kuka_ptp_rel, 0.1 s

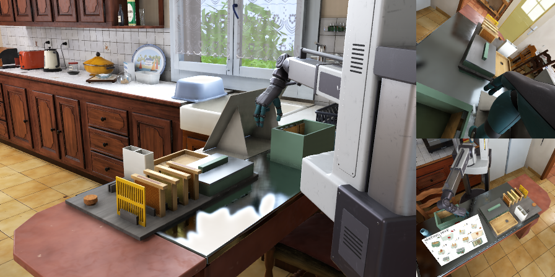R joints 0 92 203 29 -99 -106, 698 77 163, 7 -11 -99, -31 94 -13, 76, tips 15 2 122, 24 93 122, 6 93 123, -9 31 79, -18 32 70. Torso joints 696. Base. Camera -732 641 550, 93 -21 -29, -22 -98 0

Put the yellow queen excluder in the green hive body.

PTP_REL {A1 -1.73, A2 0.35, A3 -28.1, A4 -0.52, A5 4.57, A6 6.82}
GRIP(59.2)
SET_thumb({thumb_x 0.1, thumb_y 3.0, thumb_z 0.0})
SET_index({index_x 0.1, index_y -3.2, index_z 0.6})
SET_middle({middle_x 0.0, middle_y -3.6, middle_z 0.1})
